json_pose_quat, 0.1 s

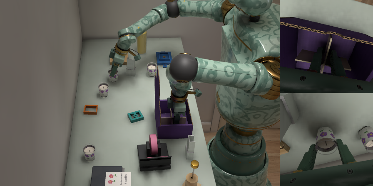R 609 -268 62, 34 -3 -94, 12 99 1, 48. L 340 63 37, 1 0 -100, 2 100 0, 20. Base. Camera 571 1191 1170, -5 -76 -65, -100 6 0
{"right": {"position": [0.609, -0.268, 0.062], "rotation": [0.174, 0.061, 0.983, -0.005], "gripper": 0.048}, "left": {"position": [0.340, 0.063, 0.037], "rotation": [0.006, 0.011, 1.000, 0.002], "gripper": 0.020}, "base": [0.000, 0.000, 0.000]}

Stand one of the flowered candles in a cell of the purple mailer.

{"right": {"position": [0.609, -0.268, 0.061], "gripper": 0.042}}
